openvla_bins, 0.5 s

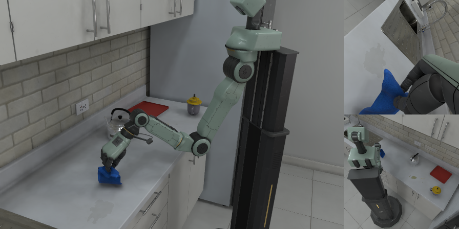R -275 239 1511, -31 78 55, -61 28 -74, 0, tips 21 46 147, 22 68 149, 8 54 76, -13 52 68. Base. Camera 1832, 4 -92 -39

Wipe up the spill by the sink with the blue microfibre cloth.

150 68 183 127 139 133 0 128 128 128 128 128 128 128 128 128 128 128 128 128 128 128
